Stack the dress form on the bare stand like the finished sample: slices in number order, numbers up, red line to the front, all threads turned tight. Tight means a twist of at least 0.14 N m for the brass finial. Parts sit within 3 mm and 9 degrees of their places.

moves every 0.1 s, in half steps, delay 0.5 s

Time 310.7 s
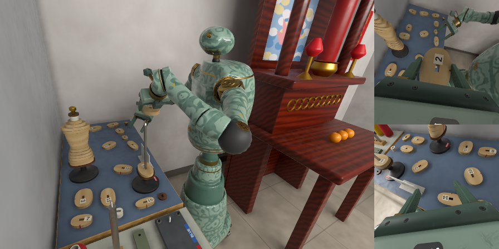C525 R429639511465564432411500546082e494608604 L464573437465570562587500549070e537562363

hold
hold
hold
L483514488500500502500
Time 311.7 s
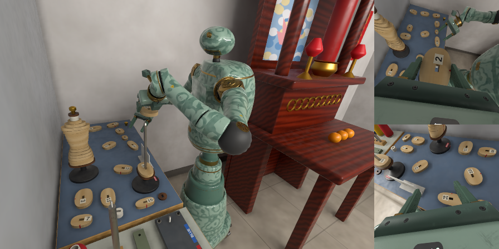C525 R429638511465564432411500546082e494608604 L460576435464569563587501550070e537564364

L500538500
L500554500
L500572500
L502590500
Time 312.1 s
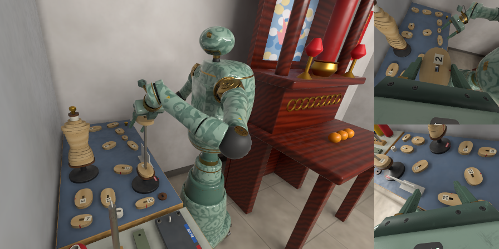C525 R429638511465564432411500546082e494608604 L459585434463569562587501550070e539567364

L502602500
L500606502
L500608500
L500606500
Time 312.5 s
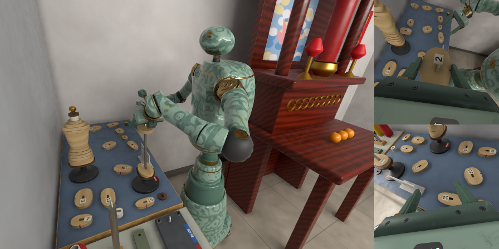C525 R429638511465564432411500546082e494608604 L459597434463569562587501550070e541570365

L500604502
L500598502
L500584502
L500560502500498500500
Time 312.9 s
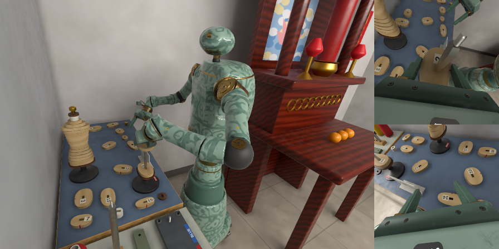C525 R429638511465564432411500546082e494608604 L459620434463569563587501550070e543579367

L500538502500498500516
L500518500
hold
hold
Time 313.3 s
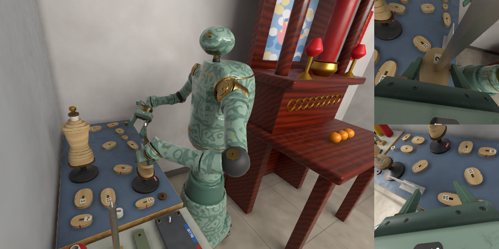C525 R429638511465564432411500546082e494608604 L459641434464569563587501549070e543588371

hold
hold
hold
hold
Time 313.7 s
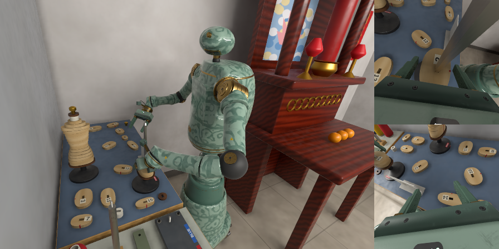C525 R429638511465564432411500546082e494608604 L459647434463569562587501550086e543591373

L502498500
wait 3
R477498516 L513480476500500500503
R454498533 L526460453
R435498546 L534446435495498497500
R424500553 L537444428488496493500
R420498555 L532456425479492488500
R424498554 L524472425474490484500
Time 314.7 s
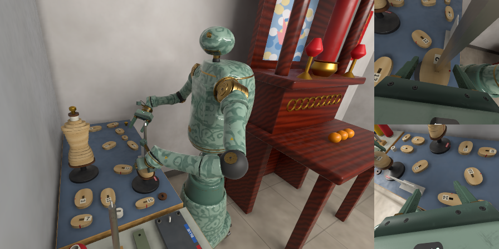C525 R429639511465564432411500546082e493607605 L459646434463569562587501550086e545589371

R439498545500500500500 L515490425471490482500
R456498531 L508506426471490482500
R477498516500500500500 L502516436476492483500
L499518451480494486500
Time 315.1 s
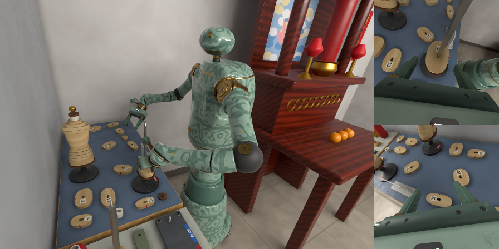C525 R414639521465564432411500546082e487602606 L466635419464574557585501553089e553573365

L500512473
R500500500
L501500498498500500500
hold
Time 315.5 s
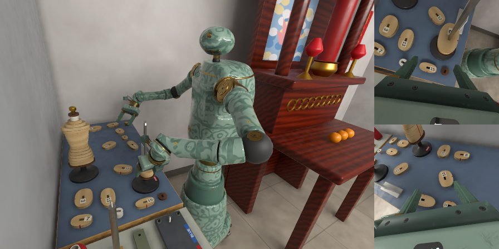C525 R402638530465564432411500545082e483600605 L469633403470588537581503559089e553569364

hold
hold
B503499493
B509496481
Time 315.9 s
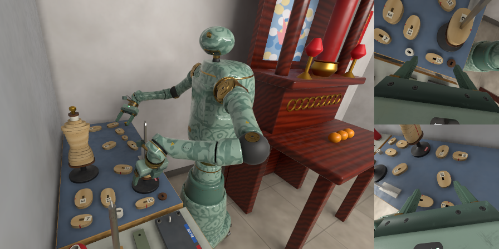C525 R402638530465564432411500545082e483600605 L469635398474591531580503560089e552570364

B515494469
L495500503 B520492459
B524490452
B525489450
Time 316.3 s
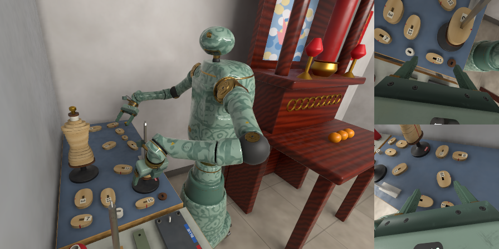C525 R402638531465564432411500546082e483600605 L468635399474591531580503559089e550570364

B525489450
B523490453
B519492461
B514494472
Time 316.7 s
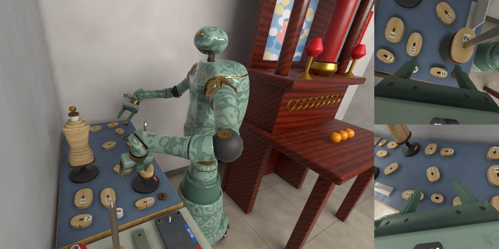C525 R397638549457564437417500556082e487600614 L447636410478591534587503550089e525570366

B507497485
hold
hold
hold
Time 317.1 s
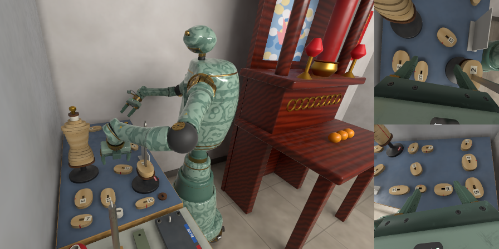C525 R394639572449564443426500567082e492600623 L425636427483592536593503537089e496570373

hold
hold
hold
L499502496
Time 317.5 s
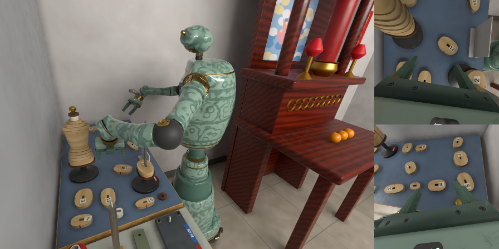C525 R395638576447564444427500569082e494600625 L422635431483591537594503535089e491570375

L490512482491498498500
L479526464484496493500
L465540448479496490500
L457548438475496489500
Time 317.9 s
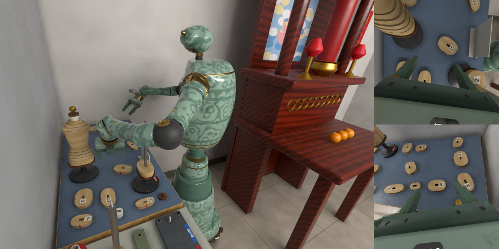C525 R395638576447564444427500569082e494600625 L422636431483591537594503535089e491570374

L450550436475496487500
L449548438475496489500
L447544438475496489500
L449540440477494489500
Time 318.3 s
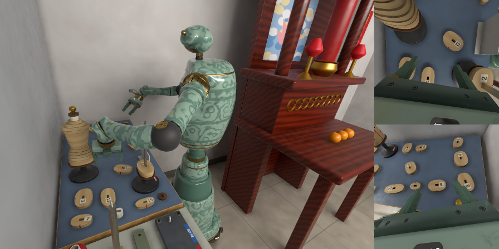C525 R395638576447564444427500569082e494600625 L417641424487595528593503537089e488574377

L458530450482496492500
L469520464487498495500
L483510479491498498500
hold
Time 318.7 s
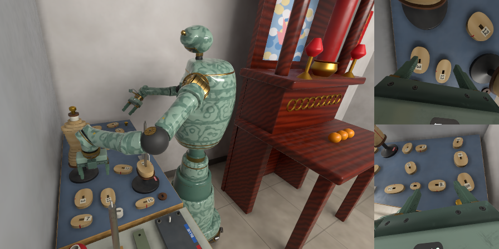C525 R395638576447564444427500569082e494600625 L406651410495599510592501539089e477582385

hold
L500500498
hold
hold
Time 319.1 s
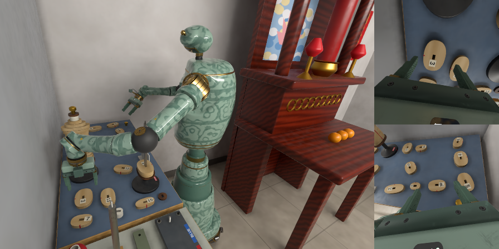C525 R395638576447564444427500569082e494600625 L399656402500600501591499541089e469585392

hold
hold
hold
L500498502
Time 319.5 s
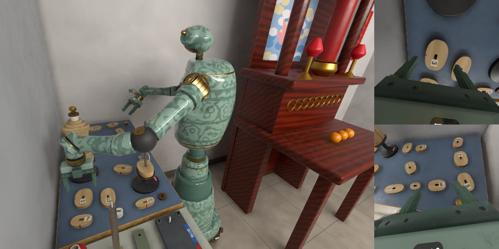C525 R395638576447564444427500569082e494600625 L399656402500600500591500541089e469585392

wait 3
L502524500
L501550498500498500500
L501562498
L501558498
L502546500
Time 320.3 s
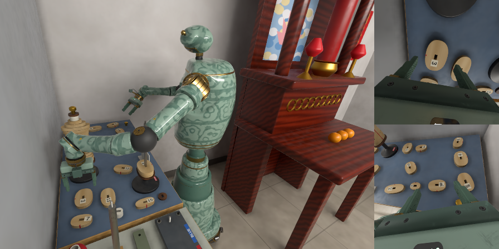C525 R395638576447564444427500569082e494600625 L399656402500600500591500541089e469585392

L502532500
L502516500
hold
hold
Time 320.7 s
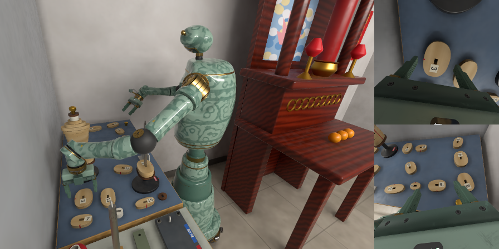C525 R395638576447564444427500569082e494600625 L399668401500600500591500542089e467590396

L500498500500500500477
hold
hold
hold
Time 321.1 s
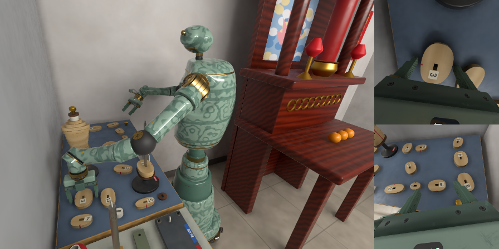C525 R395638576447564444427500569082e494600625 L399673401500600500591500542089e467592398

hold
L500498500500500500496
L500492500
L500468500500498500500
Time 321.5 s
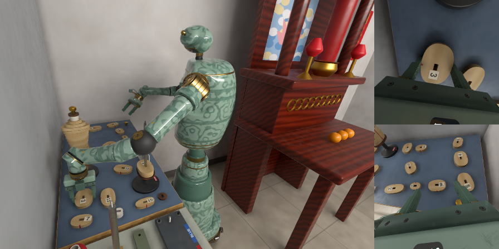C525 R395638576447564444427500569082e494600625 L399673401500600500591500542069e467592398

L503440505500494500500
L514422524500486500500
L525418546498478500500
L533422562498474499500
L535430572498474499500
L535436578498474499500
L533438583498474499500
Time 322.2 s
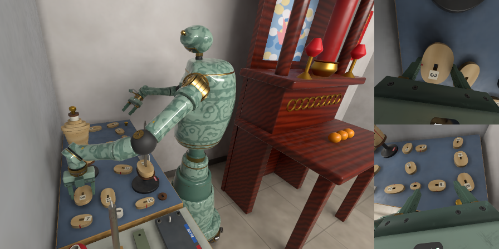C525 R395638576447564444427500569082e494600625 L400664402499600500589501545069e470588393

L532444585498476499500
L531446589498474499500
L529448592498474499500
L528450594498472499500
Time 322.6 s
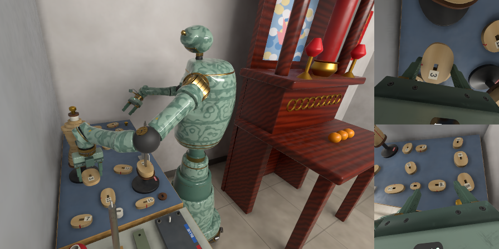C525 R395638576447564444427500569082e494600625 L406648416498600497579503561069e472582388

L526454597498472499500
L525458597498472500500
L521462598498472500500
L517464601500470500500
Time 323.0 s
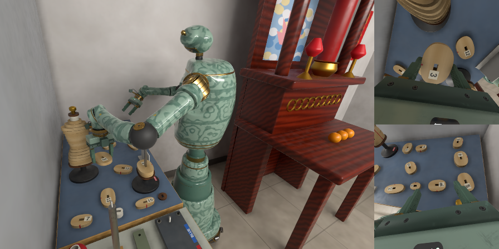C525 R395638576447564444427500569082e494600625 L413636434499600495566505575069e466579390

L515470601500468500500
L514476604500468500500
L512484604500466500500e450484584
L508492605500466502500e457492588
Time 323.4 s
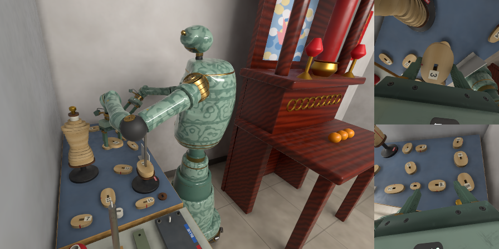C525 R395638576447564444427500569082e494600625 L418627455499600493548507587069e455575400

L506506605501464504500e465498590
L503518602503464503500e475506588
L502534598505464503500e485520586
L501548592505464503500e496532581
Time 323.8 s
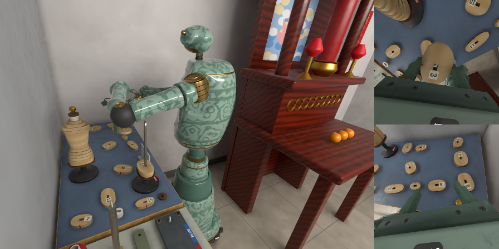C525 R395638576447564444427500569082e494600625 L421621477501600492526508596069e443570416

L500564580505466503500e506544572
L502578571505468503500
L505588558507472503500
L507592550507474503500
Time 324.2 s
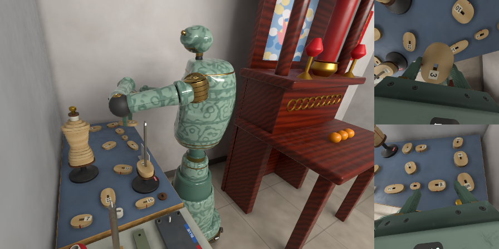C525 R395638576447564444427500569082e494600625 L422623500501600492499508600069e437571436

L509596541507478503500
L510594535507480504500
L508580525505484503500
L506560517504490501500
